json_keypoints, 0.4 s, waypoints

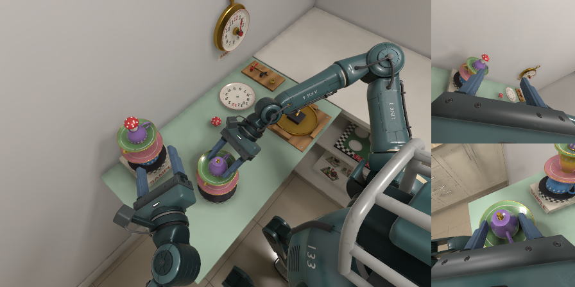R 427 -7 963, 13 77 -63, 98 -19 -2, 65. L 472 147 1141, 86 -49 -16, -35 -79 50, 78. Base. Camera 229 232 1608, 34 -38 -86, -73 -68 1
{"right": {"points": [410.9, -99.3, 1038.2, 385.1, 0.9, 963.9, 468.8, -15.3, 962.0]}, "left": {"points": [368.7, 204.7, 1160.8, 454.5, 107.9, 1165.6, 489.0, 185.2, 1116.8]}, "base": [0.0, 0.0, 0.000]}

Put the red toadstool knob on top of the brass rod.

{"right": {"points": [411.5, -99.1, 1038.3, 381.5, 1.8, 964.1, 473.4, -16.0, 961.8]}, "left": {"points": [368.4, 204.5, 1161.0, 454.3, 107.6, 1165.9, 488.8, 184.9, 1117.1]}, "base": [0.1, -0.1, 0.000]}
